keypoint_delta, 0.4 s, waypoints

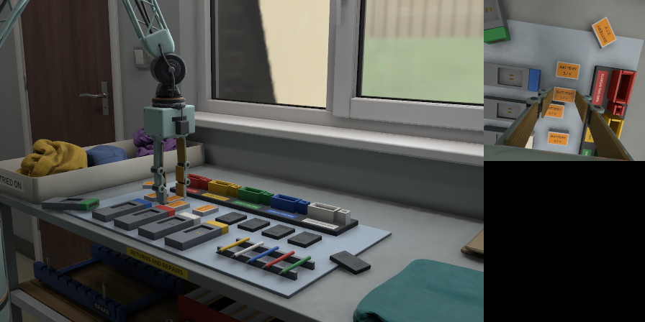R -196 399 1383, 0 100 0, 65 0 76, 58. Base. Camera 439, 0 22 98, 100 0 0

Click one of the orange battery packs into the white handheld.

R504464462508501509494500490 B500500500
